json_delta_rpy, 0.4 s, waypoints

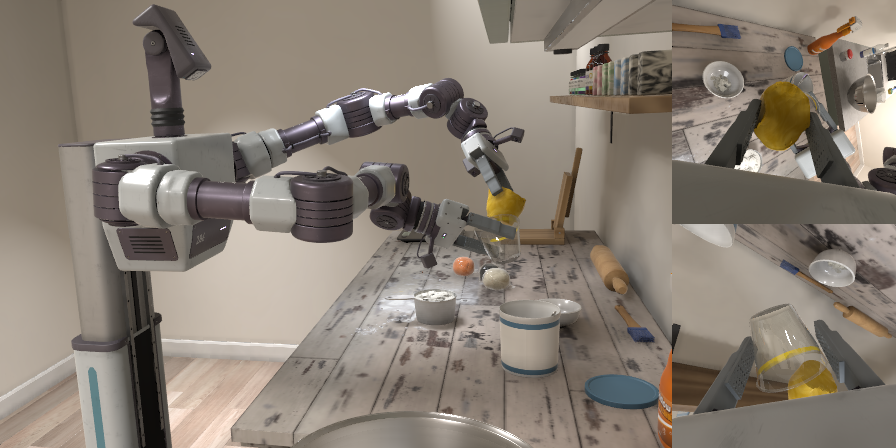R 700 80 192, 92 17 -35, -35 73 -59, 77. L 704 164 267, 36 -63 -69, -44 -76 48, 57. Camera 704 -1182 470, -25 95 -18, 97 25 -5

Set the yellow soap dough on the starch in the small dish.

{"right": {"position": {"x": -13.1, "y": -12.3, "z": -11.8}, "rotation": {"roll": 12.3, "pitch": 5.2, "yaw": 0.5}, "grip": 0.69}, "left": {"position": {"x": 52.3, "y": 9.3, "z": -25.8}, "rotation": {"roll": 13.7, "pitch": -5.0, "yaw": 4.0}, "grip": 0.53}}
